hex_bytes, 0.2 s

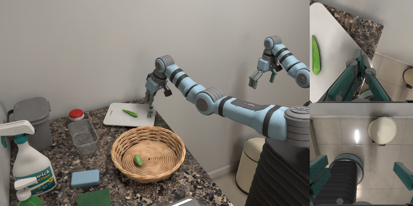R 563 661 1180, 0 100 0, 91 0 42, 120. L -28 632 990, -28 91 29, 71 0 70, 0. Camera 686, 0 55 84, 100 0 0

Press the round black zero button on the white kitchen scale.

8007FF80080080080000083E6AC74682580979AACC
